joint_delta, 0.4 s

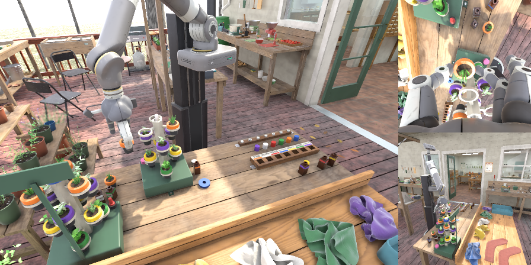R joints 81 50 19 87 -35 54 121, 301 -578 1080, 1 -1 -100, -99 14 -1, 45, tips 0 -36 176, 30 98 175, 0 33 178, -30 97 175. Torso joints 995. Base. Camera 965 -741 1520, -66 51 -55, 62 78 -2

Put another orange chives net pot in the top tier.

R530377550606499540448486t500510498i500497501m500485497r500497501 T501 B500500500
